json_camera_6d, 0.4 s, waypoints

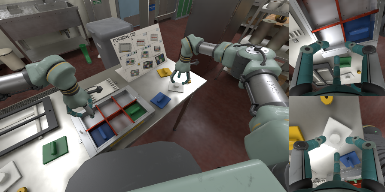R 224 -104 760, 0 65 76, -24 74 -63, 57, tips 0 -40 146, 30 17 146, -30 17 146. L -264 75 538, 0 64 77, 81 45 -38, 47, tips 0 32 146, 27 -16 146, -27 -16 146. Base. Head -12 50. Camera 591, 0 -64 -77
{"right": {"position": [0.224, -0.104, 0.760], "rotation": [0.972, 0.181, -0.151, -0.236, 0.739, -0.630], "gripper": 0.057, "thumb": [0.000, -0.040, 0.146], "index": [0.030, 0.017, 0.146], "middle": [-0.030, 0.017, 0.146]}, "left": {"position": [-0.264, 0.075, 0.538], "rotation": [0.592, -0.622, 0.513, 0.806, 0.454, -0.380], "gripper": 0.047, "thumb": [0.000, 0.032, 0.146], "index": [0.027, -0.016, 0.146], "middle": [-0.027, -0.016, 0.146]}, "base": [0.000, 0.000, 0.000], "head": [-0.202, 0.868]}

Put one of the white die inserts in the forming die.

{"right": {"position": [0.223, -0.098, 0.774], "rotation": [0.976, 0.167, -0.138, -0.217, 0.746, -0.629], "gripper": 0.060, "thumb": [0.000, -0.038, 0.147], "index": [0.033, 0.019, 0.147], "middle": [-0.033, 0.019, 0.147]}, "left": {"position": [-0.428, 0.093, 0.472], "rotation": [0.414, -0.698, 0.584, 0.910, 0.317, -0.266], "gripper": 0.047, "thumb": [0.000, 0.032, 0.146], "index": [0.027, -0.016, 0.147], "middle": [-0.027, -0.016, 0.146]}, "base": [0.000, 0.000, 0.000], "head": [-0.201, 0.868]}
